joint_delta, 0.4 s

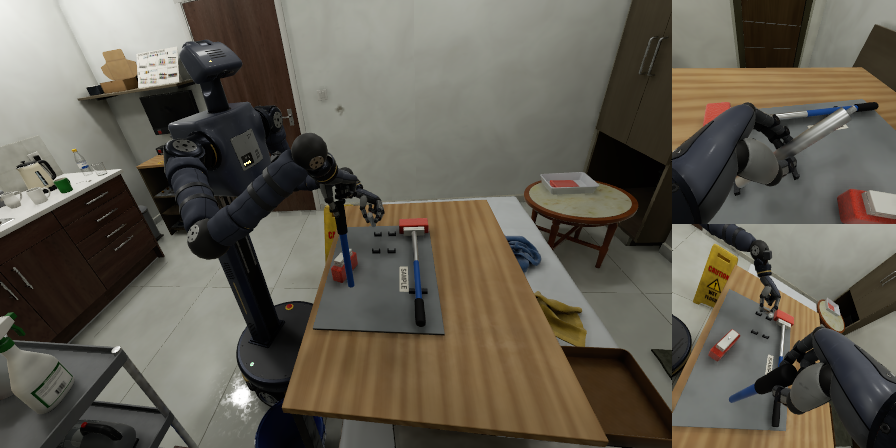R joints 61 41 -33 89 95 -99 -45, 532 -215 1201, -1 1 -100, 7 100 1, 12, tips 11 28 124, 15 66 125, 7 45 63, -10 43 56, -22 42 51. L joints -3 17 -9 113 31 -52 41, 504 128 959, 17 -67 -72, -97 -23 -1, 14, tips 15 -34 124, 24 -62 125, 6 -62 125, -10 -43 56, -22 -42 51. Torso joints 838. Base. Camera 839 -858 1583, -38 77 -51, 92 36 -14

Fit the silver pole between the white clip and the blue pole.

R499500500500500501499488t505526491i505474490m500500500r500500500l500500500 L465523507462705651440486t503477490i498512496m500512495r500500500l500500500 T501 B500500500
